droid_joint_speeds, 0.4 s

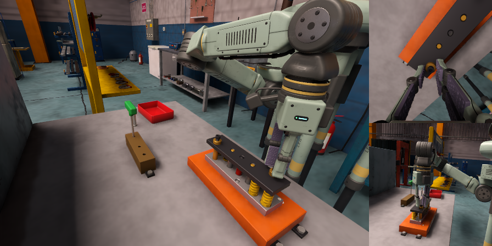R joints -18 113 -74 105 -63 98 143, 330 432 132, -1 1 -100, -25 -97 0, 22. Torso joints 602. Base. Camera 497 738 364, 8 -89 -45, -99 -10 3

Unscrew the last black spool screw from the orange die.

[-0.04, -0.11, 0.07, -0.01, -0.08, 0.11, -0.80, 1.00, 0.000, 0.000, 0.000, 0.000]
